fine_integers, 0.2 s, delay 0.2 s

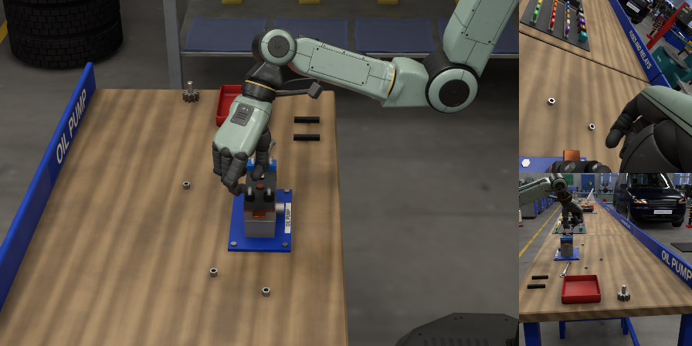R 577 171 942, 0 1 -100, 51 86 1, 13, tips 23 34 128, 23 80 131, 8 52 89, -13 49 80. Base. Camera 471 1494 1859, 5 -83 -56, -100 -5 -2
57681,17142,94232,-8335,-30252,-98,1344,2255,3351,12823,2314,7980,13075,780,5230,8932,-1347,4855,7952,0,0,0

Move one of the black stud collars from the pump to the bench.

57868,16770,91258,-8493,-30288,-36,1363,2265,3345,12824,2311,7985,13080,777,5252,8915,-1347,4862,7943,8,0,0
